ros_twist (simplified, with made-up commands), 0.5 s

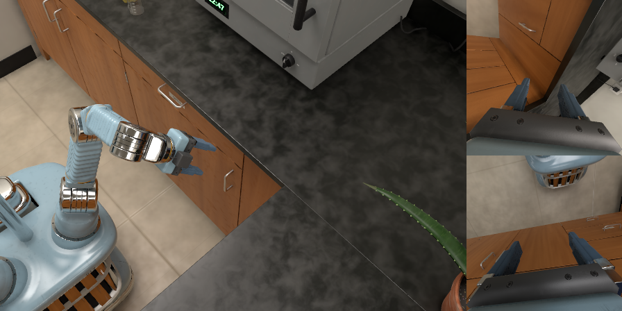R 424 -202 839, 0 0 -100, 0 100 0, 94. L 404 446 939, 26 66 -71, -13 75 65, 58. Camera 871 71 1915, -37 38 -85, 68 73 3

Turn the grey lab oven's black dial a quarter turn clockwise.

right_twist: {linear: {x: 0.000, y: 0.000, z: 0.000}, angular: {x: 0.00, y: 0.00, z: 0.00}}
right_gripper: {position: 0.094}
left_twist: {linear: {x: -0.034, y: 0.224, z: 0.069}, angular: {x: 0.65, y: 0.10, z: 0.20}}
left_gripper: {position: 0.058}
